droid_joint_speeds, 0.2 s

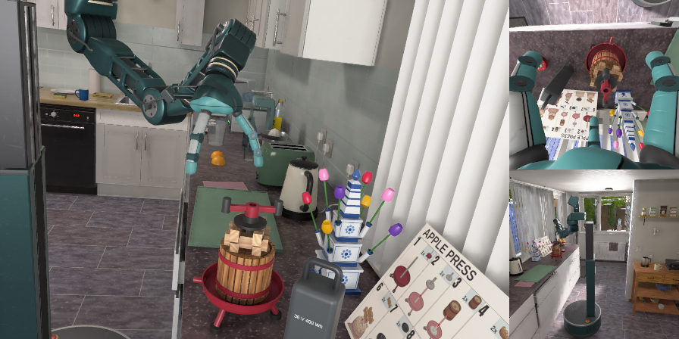R joints 55 61 77 -44 -112 -129, 340 -501 1219, 4 -10 -99, 66 75 -5, 148, tips 0 -86 152, 75 43 152, -74 43 152. Torso joints 777. Base. Camera 167 -1250 1452, 31 90 -30, 95 -29 12

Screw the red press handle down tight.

done
